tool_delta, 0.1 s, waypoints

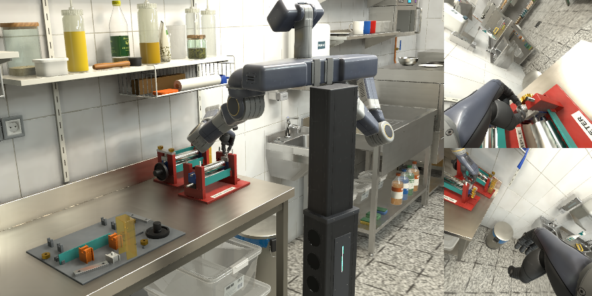R 512 408 2097, 0 100 0, -56 0 83, 39, tips 15 20 125, 21 74 125, 4 75 126, -12 74 122, -28 76 109. L 2 595 2156, -16 98 12, -61 -1 -79, 4, tips 15 -34 124, 15 -61 126, 7 -45 63, -10 -43 56, -22 -42 51. Base. Camera 768, -1 26 97, 100 3 0

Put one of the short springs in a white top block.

R500500500500499499501t500500500i500500500m500500500r500500500l500500500 L501500507501501500496t502486495i502514495m500500500r500500500l501501500 B500500500
